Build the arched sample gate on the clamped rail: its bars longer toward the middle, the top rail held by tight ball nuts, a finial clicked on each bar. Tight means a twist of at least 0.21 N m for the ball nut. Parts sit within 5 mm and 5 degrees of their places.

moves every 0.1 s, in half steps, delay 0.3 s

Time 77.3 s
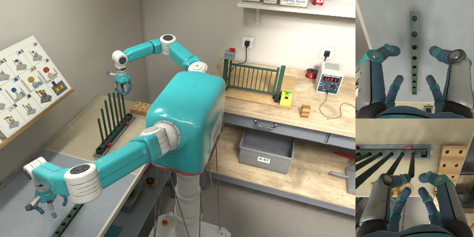C536 R419729622500600500591500540023t500482623i519500623m500518623r481500623e482671655 L370749436500600500409500458068t500541623i541500623m500459623r459500623e425670398

R607502516
R606504520
R607504523
R607502523
R605502522
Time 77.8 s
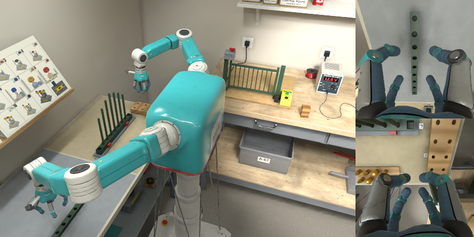C536 R447729626500600500591500540025t500481623i519500623m500519623r481500623e505666664 L370749436500600500409500458068t500541623i541500623m500459623r459500623e425670398

R597504521
R571508516
R543510510
R518506504
hold
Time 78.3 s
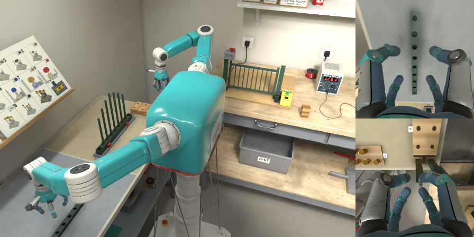C536 R475731633500600500591500540025t500481623i519500623m500519623r481500623e539661662 L370749436500600500409500458068t500541623i541500623m500459623r459500623e425670398

R500498500
hold
R501500498t500503500i495500500m500496500r504500500
R501506498t500504500m500495500r505500500
R503516499t500504500i495500500m500495500
R502524501t500504500i494500500m500495500r505500500
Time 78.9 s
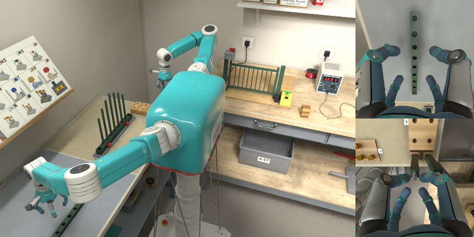C536 R478732633500600500591500540025t500481623i519500623m500519623r481500623e542660661 L370749436500600500409500458068t500541623i541500623m500459623r459500623e425670398

R502528501t500504500i494500500m500495500r505500500
R500524500t500504500i494500500m500495500r505500500
R501516498t500504500i494500499m500495500r505500500
R501508498t500504500i494500499m500494500r505500500
Rt500504500i499500499m500494499r502500499
